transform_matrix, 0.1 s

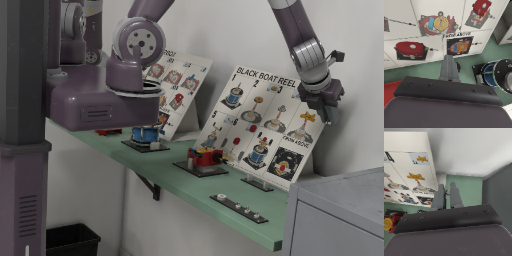R 553 -323 209, 66 14 -74, 25 -97 4, 15. L 433 391 97, 66 -25 -71, -35 -94 0, 0. Base. Camera -616 -1272 511, 59 77 -24, 80 -59 8
right matrix: 0.711 0.246 0.659 0.553 0.210 -0.968 0.135 -0.323 0.672 0.042 -0.740 0.209; gripper: 0.015
left matrix: 0.664 -0.347 0.663 0.433 -0.244 -0.938 -0.247 0.391 0.707 0.002 -0.707 0.097; gripper: 0.000
base: 0.000 0.000 0.000

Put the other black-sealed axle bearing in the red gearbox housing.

right matrix: 0.698 0.412 0.585 0.505 0.334 -0.911 0.243 -0.271 0.633 0.026 -0.774 0.206; gripper: 0.000
left matrix: 0.664 -0.347 0.662 0.433 -0.244 -0.938 -0.246 0.391 0.707 0.002 -0.708 0.097
